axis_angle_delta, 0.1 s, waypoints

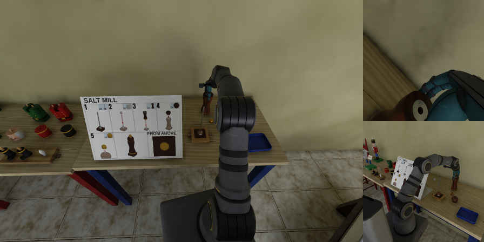R 630 -159 935, 0 0 -100, 98 -21 0, 51, tips 13 4 105, 20 67 106, 6 67 105. Base. Camera 17 140 1446, 65 -16 -74, -23 -97 0

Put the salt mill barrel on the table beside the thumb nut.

position: -0.1 0.0 -0.5; rotation: 0.05 -0.55 0.83 0.1; gripper: 5.4; thumb: 0.0 -0.2 0.0; index: 0.0 0.1 0.0; middle: 0.0 0.1 0.0
base: 0.0 0.0 0.0
